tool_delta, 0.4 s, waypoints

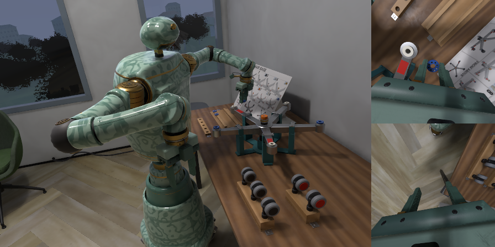R -65 437 597, 0 100 0, 77 0 64, 63. L 274 541 1426, -11 99 13, 73 -1 68, 28. Base. Camera 737, -5 41 91, 99 13 0

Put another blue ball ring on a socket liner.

R500500500500500500500 L368437450503499484490 B500500500
